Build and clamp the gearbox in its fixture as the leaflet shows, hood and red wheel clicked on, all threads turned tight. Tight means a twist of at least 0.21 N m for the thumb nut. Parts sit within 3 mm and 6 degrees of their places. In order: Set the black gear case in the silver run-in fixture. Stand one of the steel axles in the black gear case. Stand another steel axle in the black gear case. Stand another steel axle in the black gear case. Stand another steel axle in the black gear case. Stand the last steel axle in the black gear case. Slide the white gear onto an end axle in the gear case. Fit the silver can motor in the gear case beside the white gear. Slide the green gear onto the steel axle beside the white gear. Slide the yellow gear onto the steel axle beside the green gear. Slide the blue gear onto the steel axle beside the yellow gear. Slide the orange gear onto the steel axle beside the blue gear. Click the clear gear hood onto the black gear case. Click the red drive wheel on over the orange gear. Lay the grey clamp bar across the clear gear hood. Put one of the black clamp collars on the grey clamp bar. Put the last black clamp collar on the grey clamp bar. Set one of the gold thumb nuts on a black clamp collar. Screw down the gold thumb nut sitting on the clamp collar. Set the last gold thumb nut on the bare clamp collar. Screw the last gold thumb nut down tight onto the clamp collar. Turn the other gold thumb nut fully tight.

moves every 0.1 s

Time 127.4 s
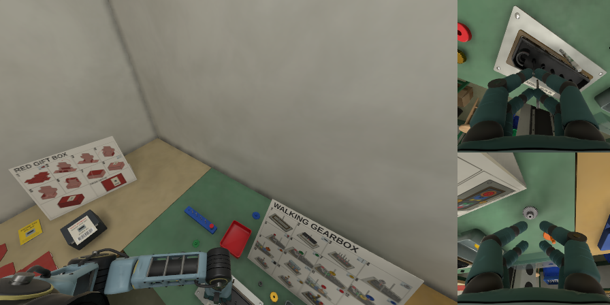C541 R595682228474595483556501417017t519483631i519517631m481517631r481483631e625561208 L491679270496599489599502490000t519508631i519492631m481494630r481506630e417615269

L499504499
L499504500
L499504500
L499504500
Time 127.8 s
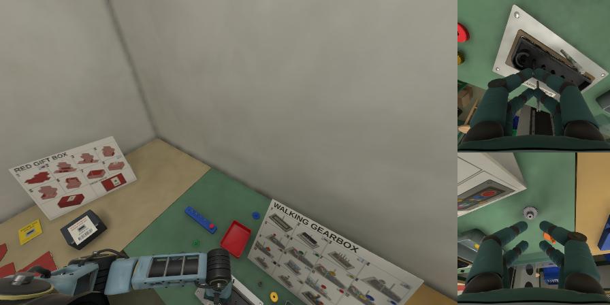C541 R595682228474595483556501417017t519483631i519517631m481517631r481483631e625561208 L491680270496599489599502490000t519508631i519492631m481494630r481506630e417615269

hold
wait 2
Lt500498499i500503499m500502499r500498499
Lt500501500i500499500m500499500r500499500
Lt500502500i500498500m500498500r500502500
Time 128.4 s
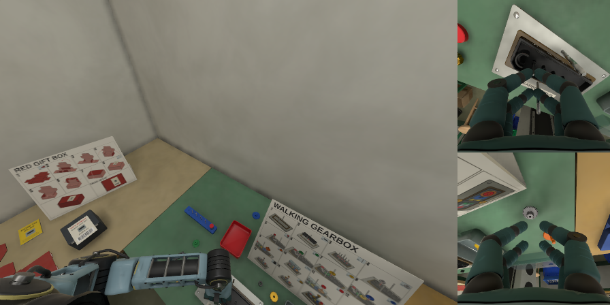C541 R595682228474595483556501417017t519483631i519517631m481517631r481483631e625561208 L491681270496599489599502490000t519508631i519492631m481493631r481507631e417615269

Lt500504500i500496500m500496500r500504500
Lt500506500i500494500m500495500r500506500
Li500496500m500495500r500506500
hold
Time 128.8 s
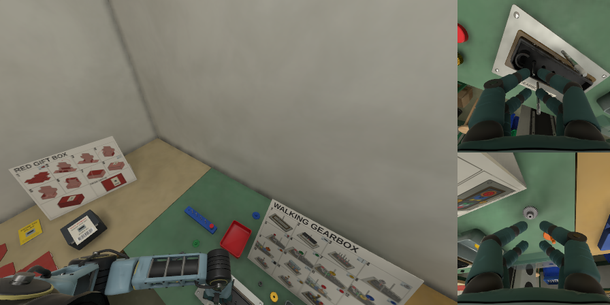C541 R595682228474595483556501417017t519483631i519517631m481517631r481483631e625561208 L491681270496599489599502490011t519514631i519486632m481488631r481512631e417615268

hold
hold
hold
L499496500
L499489500
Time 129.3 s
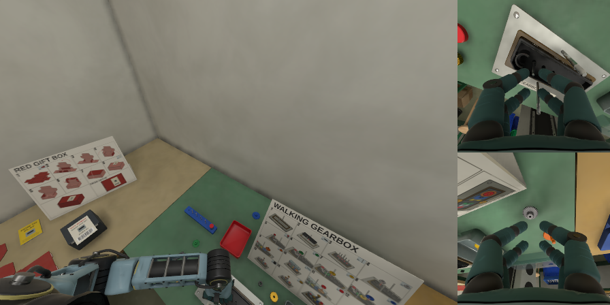C541 R595682228474595483556501417017t519483631i519517631m481517631r481483631e625561208 L491681270496599489599502490012t519515631i519486632m481486631r481514631e417615269

L498480501
L497471503
L492471513500499500500i500499500m500499501r500501501
L483477529499498500500
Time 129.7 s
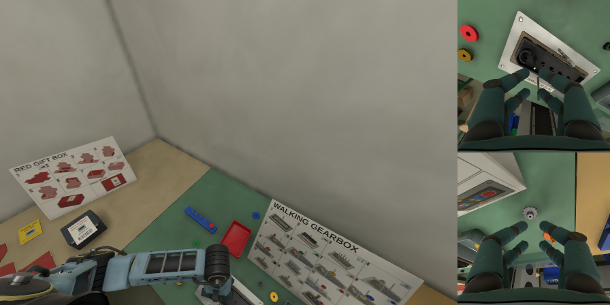C541 R594682228474595483556501417017t519483631i519517631m481517631r481483631e625561208 L490673272497599489599502490013t519515631i519486632m481486631r481514631e416614270

L475487545499497500500m500499500r500501500
L470495556499496499500
L467501561499496499500
L466504563500496499500
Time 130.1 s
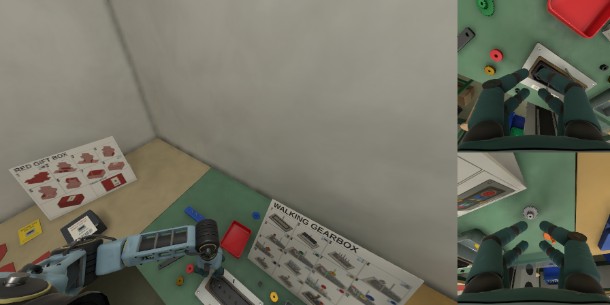C541 R595682228474595483556501417017t519483631i519517631m481517631r481483631e625561208 L482670288498599487600501494013t519515631i519485632m481485631r481515631e410608275

L466505563500496500500
L466505563500496500500e492488510
L467505563500495499500
L466506562500495499500
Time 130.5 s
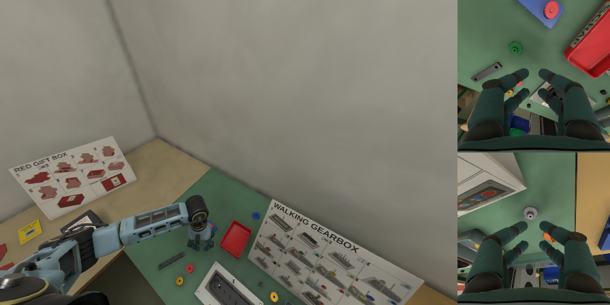C541 R595682228474595483556501417017t519483631i519517631m481517631r481483631e625561207 L471672308499599486600501499013t519515631i519485632m481485631r481515631e407603279

L466506563501495499500
L466505563501496499500
L467505561501496500500
L469504557501496500500
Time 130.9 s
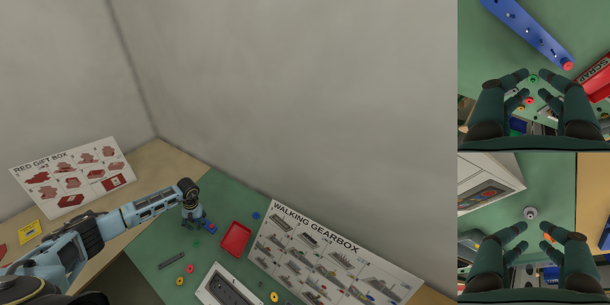C541 R595682228474595483556501417017t519483631i519517631m481517631r481483631e625561207 L461674329501599486600500504013t519515631i519485632m481485631r481515631e409601284

L474504548501496500500
L480503537
L487502523
L493500512
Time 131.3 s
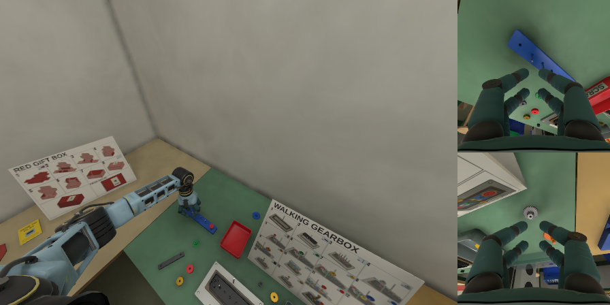C541 R595682227474595483556501417017t519483631i519517631m481517631r481483631e625561207 L454675343502599486600499507013t519515631i519485632m481485631r481515631e413599289

hold
L499500501500500500500
hold
L499500499
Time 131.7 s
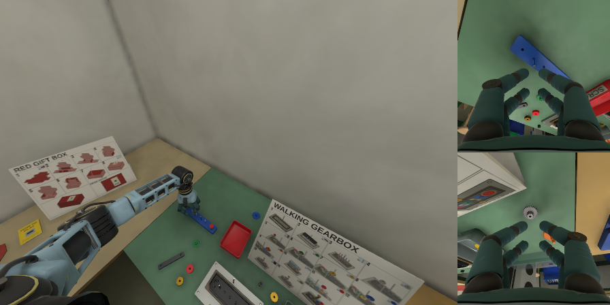C541 R595682228474595483556501417017t519483631i519517631m481517631r481483631e625561207 L453675344501599486600500507013t519515631i519485632m481485631r481515631e414599290

hold
hold
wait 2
L500504499
L500509499501500500500
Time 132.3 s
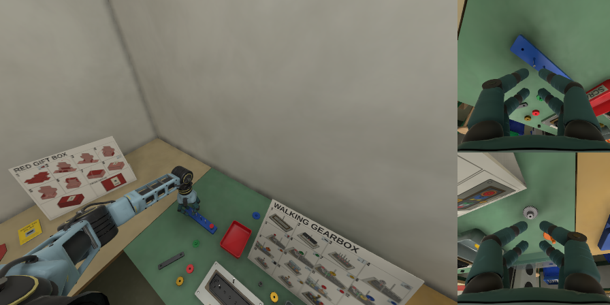C541 R595682228474595483556501417017t519483631i519517631m481517631r481483631e625561207 L453676344501599486600500507013t519515631i519485632m481485631r481515631e414599289

L500514498
L499517498
L499517498
L500514499
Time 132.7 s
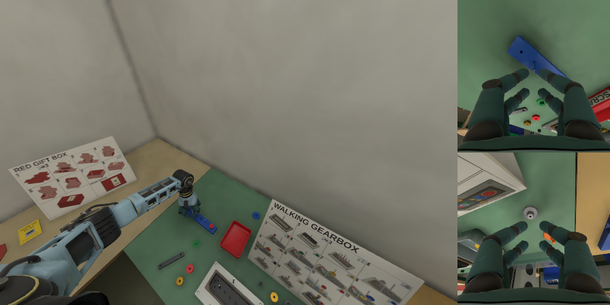C541 R595682228474595483556501417017t519483631i519517631m481517631r481483631e625561207 L453681344501599486600500507013t519515631i519485632m481485631r481515631e416600289

L500509499
hold
hold
hold
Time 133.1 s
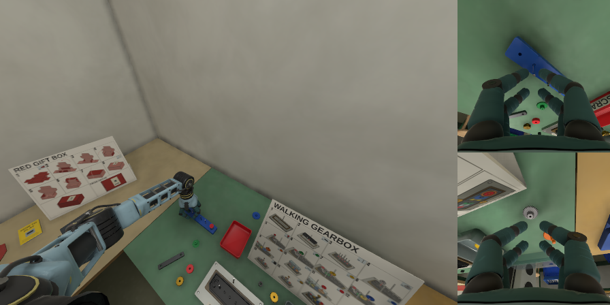C541 R595682228474595483556501417017t519483631i519517631m481517631r481483631e625561207 L453683344501599486600500507013t519515631i519485632m481485631r481515631e417601289

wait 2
L499499500t500494499i500506499m500504500r500496500
hold
Lt500495500i500506500m500504500r500496500
Lt500496500i500505500m500505500r500496500
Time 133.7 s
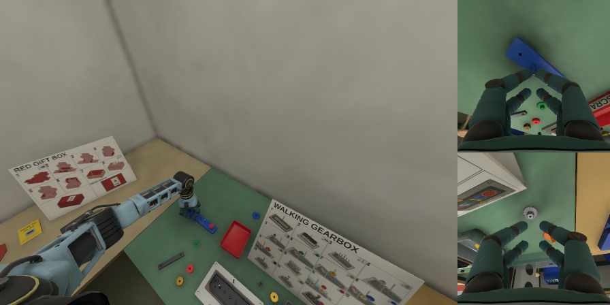C541 R595682228474595483556501417017t519483631i519517631m481517631r481483631e625561207 L453683344501599486600500507004t519510631i519489631m481488631r481512631e417601289

Lt500496500i500505500r500496500
Lt500501500i500501500m500505500r500496500
Lt500501500i500500499m500505500r500496500
Lt500498500i500503499m500501500r500499500
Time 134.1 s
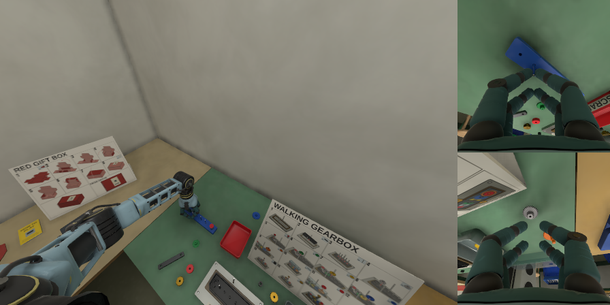C541 R595682228474595483556501417017t519483631i519517631m481517631r481483631e625561207 L453683344501599487600500507002t519510631i519491632m481493631r481508631e417601289

Lt500494498i500508497m500504498r500495498
Lm500504497
Lt500495498m500505498
hold
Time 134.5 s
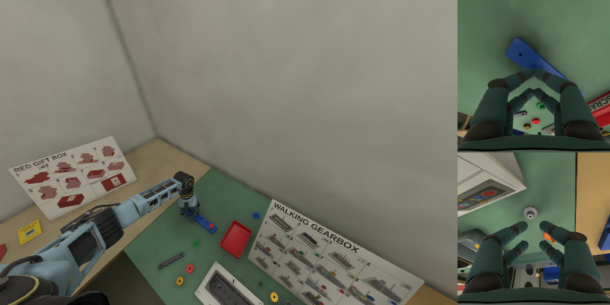C541 R595682228474595483556501417017t519483631i519517631m481517631r481483631e625561207 L453683344501599486600500507000t519508631i519492631m481494630r481507631e417601289

hold
L499493499
L500486499
L501473496500498500500
L505464491500497500500
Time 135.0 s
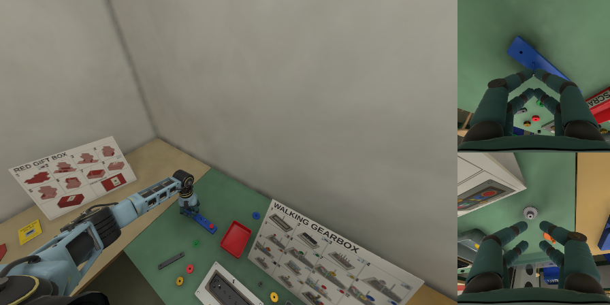C541 R595682227474595483556501417017t519483631i519517631m481517631r481483631e625561207 L453679344501599487600500508000t519508631i519492631m481494631r481507631e415600289

L512462479500493500500
L520466466499489500500e482500487
L528476454499485500500
L533485447499483500500
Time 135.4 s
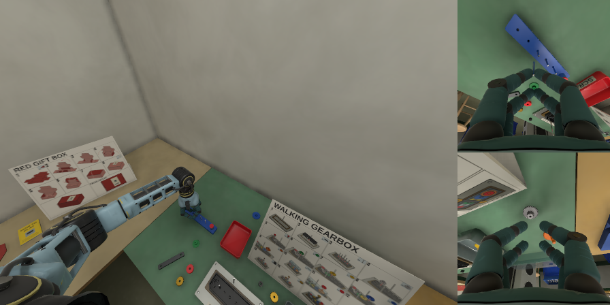C541 R595682227474595483556500417017t519483631i519517631m481517631r481483631e625561207 L459668335503599488598500518000t519508631i519492631m481494631r481507631e408599285

L535493442499481500500
L537498440499480500500
L537500440499480500500
L538500440499480499500
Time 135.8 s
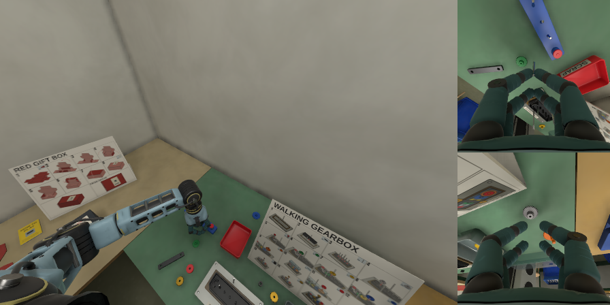C541 R595682228474595483556501417017t519483631i519517631m481517631r481483631e625561207 L471666317505599489592500539000t519508631i519492631m481494631r481507631e406602279

L537500440499480499500
L537500440499480499500
L537500440499480500500
L537500440499480500500e518523476
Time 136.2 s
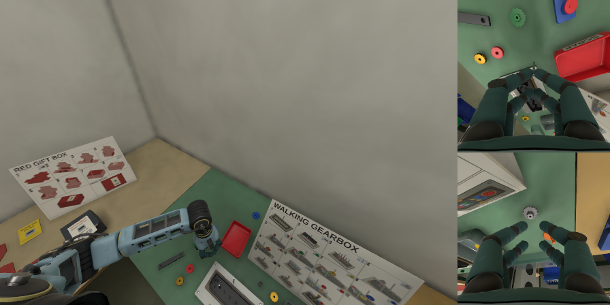C541 R595682228474595483556501417017t519483631i519517631m481517631r481483631e625561207 L483667297508599490581500558000t519508631i519492631m481494631r481507631e408608273

L537500441499480499500
L536502442499480499500
L533508447500482499500
L528513454500484500500e520515480
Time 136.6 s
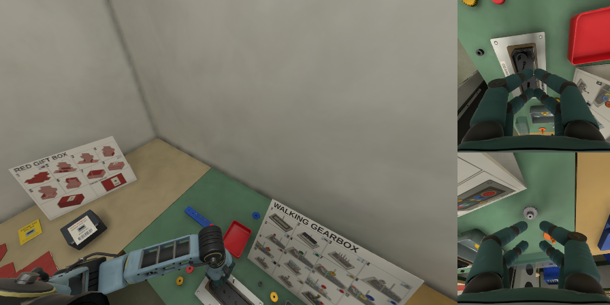C541 R595682228474595483556501417017t519483631i519517631m481517631r481483631e625561208 L495668279510599491566500575000t519508631i519492631m481494631r481507631e415616265

L520517467500489500500e513508491
L511518480e507504498
L504513491
L500507497500499499500
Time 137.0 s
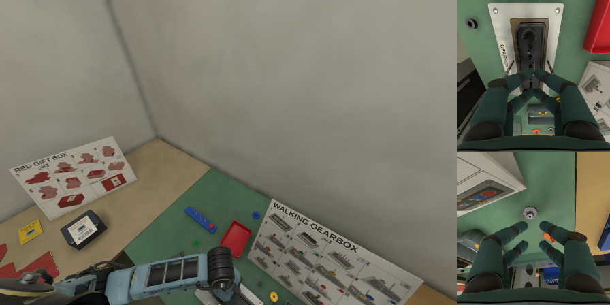C541 R594682228474595483556501417017t519483631i519517631m481517631r481483631e625561208 L500673271511599492559500581000t519508631i519492631m481494631r481507631e419618262

hold
hold
hold
hold
hold
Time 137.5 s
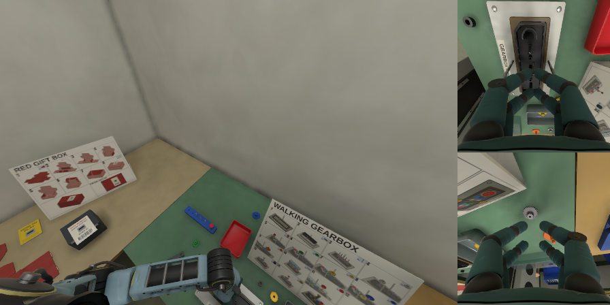C541 R594682228474595483556501417017t519483631i519517631m481517631r481483631e625561208 L500674271511599492558500581000t519508631i519492631m481494631r481507631e418618262

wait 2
L499500499
L498502499
L497504498500500501500
L496505498499500501500
L496505497499500501500
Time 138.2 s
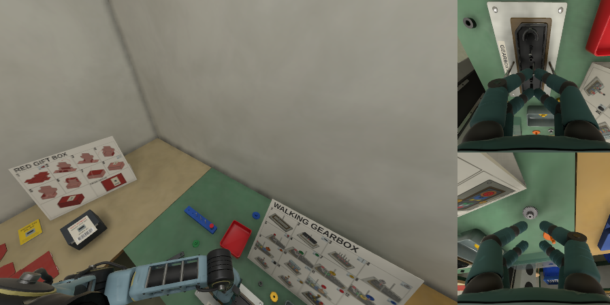C541 R595682228474595483556501417017t519483631i519517631m481517631r481483631e625561208 L500674270511599492558500581000t519508631i519492631m481494631r481507631e418618262

L497505497499500501500
L497506497
L499505498500500501500
L499505498
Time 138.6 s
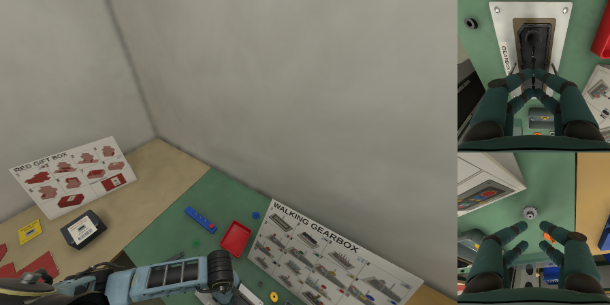C541 R595682228474595483556501417017t519483631i519517631m481517631r481483631e625561208 L499676270510599491558502581000t519508631i519492631m481494631r481507631e418618262

L500504498
L500504498
L500504498
L499505499
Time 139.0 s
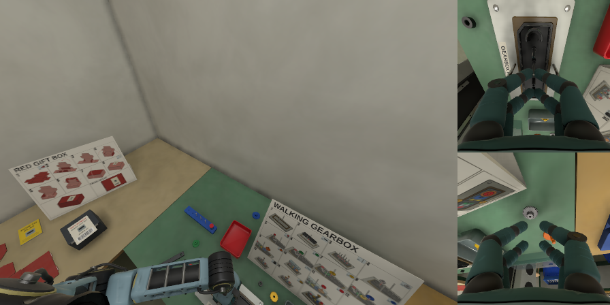C541 R594682228474595483556501417017t519483631i519517631m481517631r481483631e625561208 L499678269509599491558502581000t519508631i519492631m481494631r481507631e419618262

L499505499
L499506500
L499506500
L499506500
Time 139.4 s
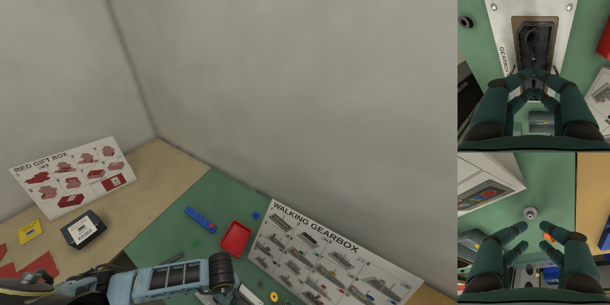C541 R594682228474595483556501417017t519483631i519517631m481517631r481483631e625561208 L499680269509599491558502581000t519508631i519492631m481494631r481507631e419618261

hold
hold
hold
Li500505498m500503498r500497498
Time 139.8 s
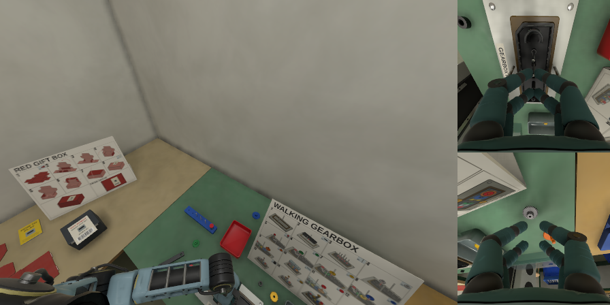C541 R594682228474595483556501417017t519483631i519517631m481517631r481483631e625561208 L499681269509599491558502581000t519508631i519492631m481494631r481507631e419618261

Lt500499499i500502499m500501499r500499499
Lt500501500i500499500m500499500r500501500
Lt500504500i500497500m500497500r500503500
Lt500505500i500495500m500495500r500505500
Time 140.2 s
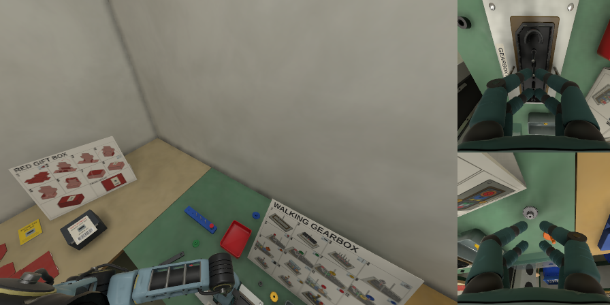C541 R594682228474595483556501417017t519483631i519517631m481517631r481483631e625561208 L499681269509599491558502581004t519510631i519490632m481492631r481509631e419618261

Lt500506500i500494500m500493500r500505500
Lt500504500i500497499r500504500
hold
hold
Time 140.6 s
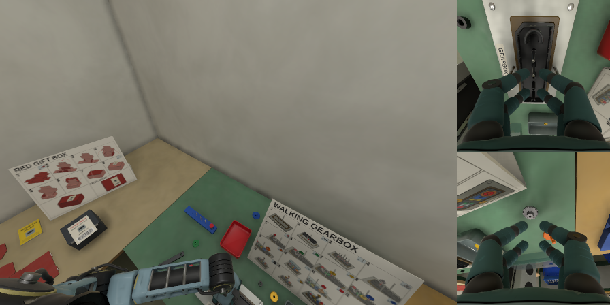C541 R594682228474595483556501417017t519483631i519517631m481517631r481483631e625561208 L499681269509599491558502581012t519515631i519486631m481486631r481513631e419618261

hold
L499498500t500499500
L499493500
L498485500
L497473504500499500500
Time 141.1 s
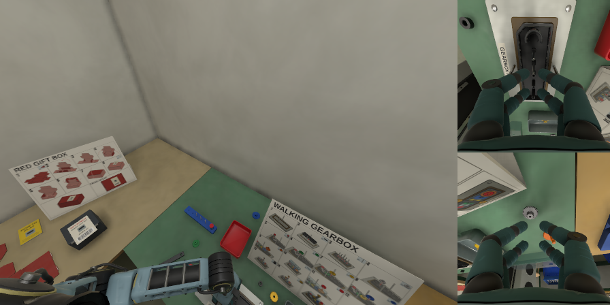C541 R594682228474595483556501417017t519483631i519517631m481517631r481483631e625561208 L499679269509599491558502581012t519514631i519486631m481486631r481514631e419618262

L494464510500496500500t500501500i500499500m500499500r500501500
L487464524499492499500
L480471539499487499500
L474484552499483498500
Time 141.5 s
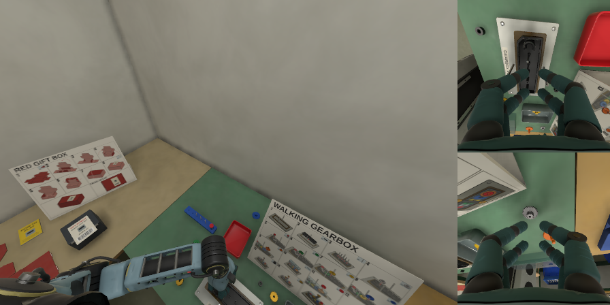C541 R594682228474595483556501417017t519483631i519517631m481517631r481483631e625561208 L496668276511599492552502585013t519515631i519485631m481485631r481514631e415616264

L471495560500480498500
L469504563500479498500
L468507564500479498500
L467508564500478498500
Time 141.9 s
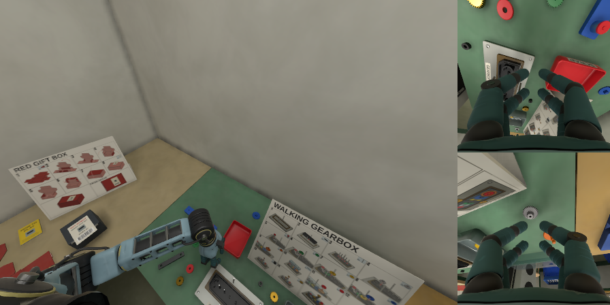C541 R595682228474595483556501417017t519483631i519517631m481517631r481483631e625561207 L486668298515599494529502596013t519515631i519485631m481485631r481515631e410612267

L468508563501478498500
L467509564501478498500
L467509564501479498500
L467509563501479498500
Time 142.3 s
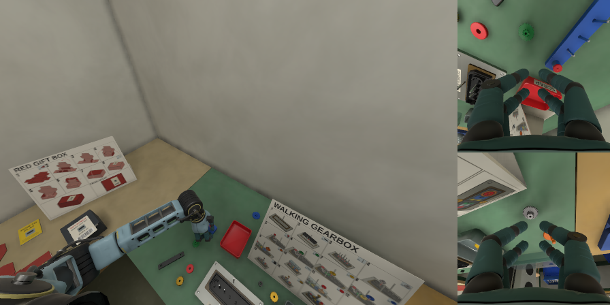C541 R595682228474595483556501417017t519483631i519517631m481517631r481483631e625561207 L476671319518598497505502600013t519515631i519485631m481485631r481515631e408609271

L467508562502479498500
L469508559502479499500e510499513
L471508555502481499500e513500514
L477506544502485499500
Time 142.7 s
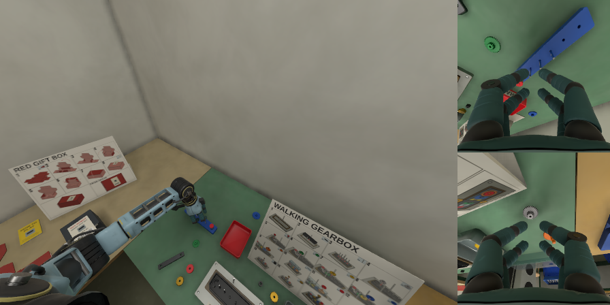C541 R595682228474595483556501417017t519483631i519517631m481517631r481483631e625561207 L466674339520598503482501598013t519515631i519485631m481485631r481515631e411608275

L483504531501489499500
L490502517
L495501507501497500500
hold
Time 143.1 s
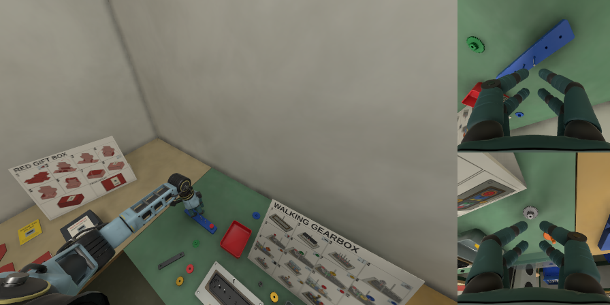C541 R595682228474595483556501417017t519483631i519517631m481517631r481483631e625561207 L463675345521598505475501597013t519515631i519485631m481485631r481515631e413608278

hold
hold
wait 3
L500504499
L500508499
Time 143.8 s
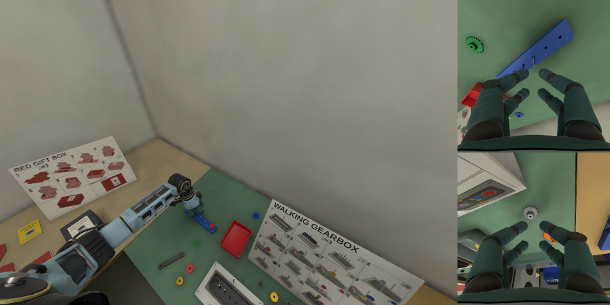C541 R595682228474595483556501417017t519483631i519517631m481517631r481483631e625561207 L463675345520598505475500597013t519515631i519485631m481485631r481515631e413608278

L500514499
L500517499
L499517499
L499514499
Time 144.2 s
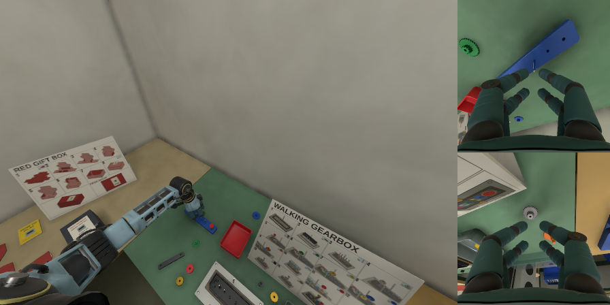C541 R595682228474595483556501417017t519483631i519517631m481517631r481483631e625561207 L463680345520598505475500597013t519515631i519485631m481485631r481515631e415609278

hold
hold
hold
hold
L499500500t500495500i500504500m500504500r500496500
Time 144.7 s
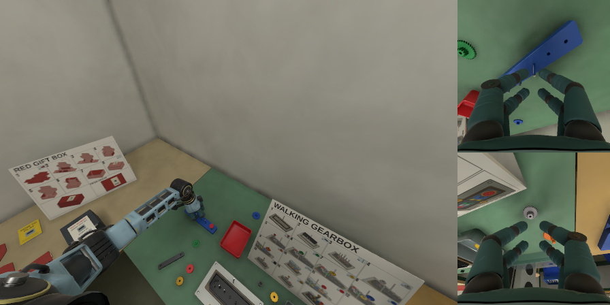C541 R595682228474595483556501417017t519483631i519517631m481517631r481483631e625561207 L463683345520598505475500597013t519515631i519485631m481485631r481515631e416610278

hold
Lt500495500m500504500r500496500
Lt500495500i500504500m500504500r500496500
Lt500495500i500504500m500504500r500496500
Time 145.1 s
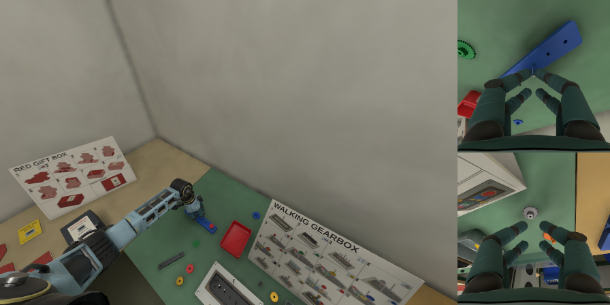C541 R595682228474595483556501417017t519483631i519517631m481517631r481483631e625561207 L463683345520598505475500597005t519510631i519489631m481489631r481511631e416610278

Lt500495500i500504500m500504500r500496500
Lt500500499i500499500m500505500r500496500
Lt500498499i500502499m500501500r500499500
Lt500495498i500507497m500505498r500496498
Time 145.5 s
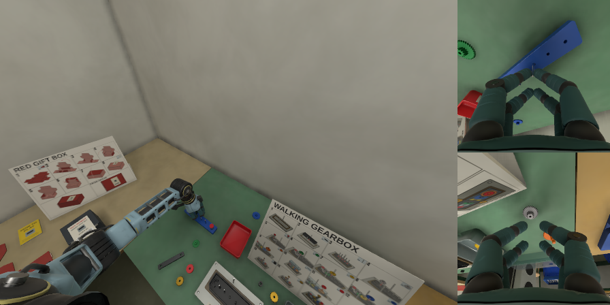C541 R595682228474595483556501417017t519483631i519517631m481517631r481483631e625561207 L463683345520598505475500597002t519507631i519489631m481493631r481507631e416610278

hold
Lr500496498
hold
hold
L500493499
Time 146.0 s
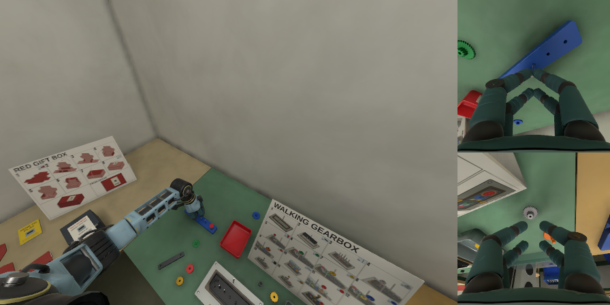C541 R595682228474595483556501417017t519483631i519517631m481517631r481483631e625561207 L463683345520598505475500597000t519506631i519490631m481494631r481507630e416610278

L500486499
L500476497
L502470493500501500500
L510470481500503500500
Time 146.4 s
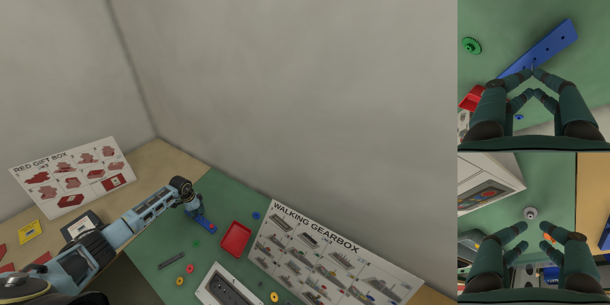C541 R595682228474595483556501417017t519483631i519517631m481517631r481483631e625561207 L463676344520598505475500597000t519506631i519490631m481494631r481507630e413608277

L518474466500505500500
L526483452500507500500
L530489444499508500500
L532494440499508500500
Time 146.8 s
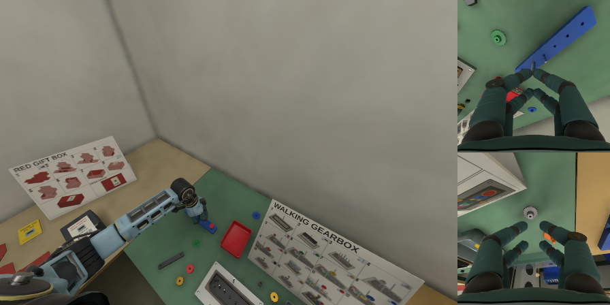C541 R595682228474595483556501417017t519483631i519517631m481517631r481483631e625561207 L469670334520598505480499598000t519506631i519490631m481494631r481507630e409609272

L533495439499508500500
L534496438499508500500
L534496438499508499500e504510480
L533496438499508499500e507511481
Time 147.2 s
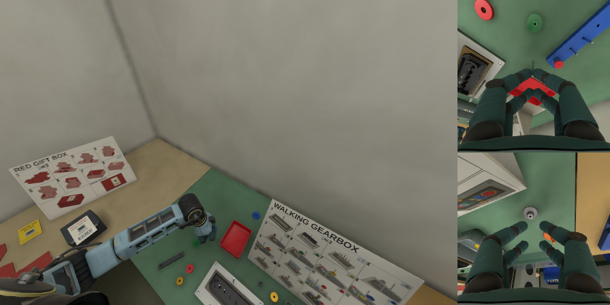C541 R595682228474595483556501417017t519483631i519517631m481517631r481483631e625561207 L481668312520598503490499600000t519506631i519490631m481494631r481507630e408611267

L533495439499508499500e509512482
L533495439499508500500
L533495439499508500500
L532496439500509500500
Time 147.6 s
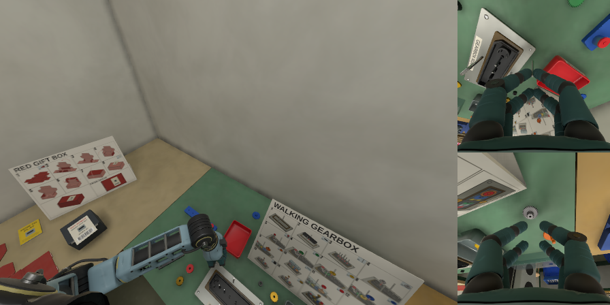C541 R595682228474595483556501417017t519483631i519517631m481517631r481483631e625561207 L492667293520598500499500600000t519506631i519490631m481494631r481507630e412615261

L532498441500508499500
L529504445500507499500
L525510452499506499500e515507495
L517515466499505500500e510503501
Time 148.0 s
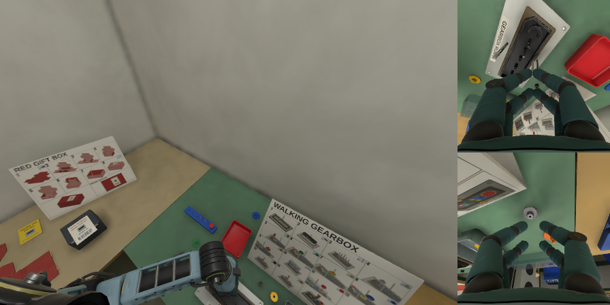C541 R595682228474595483556501417017t519483631i519517631m481517631r481483631e625561208 L501667276520598499507499600000t519506631i519490631m481494631r481507630e417619257

L509516480
L503513491
hold
hold
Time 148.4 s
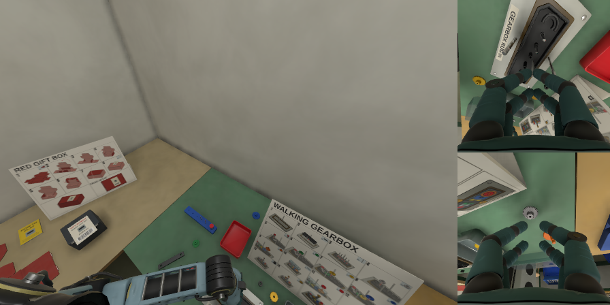C541 R594682228474595483556501417017t519483631i519517631m481517631r481483631e625561208 L505672270520598498510500599000t519506631i519490631m481494631r481507630e418619257

hold
hold
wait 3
L498500499
L498502499500500499500
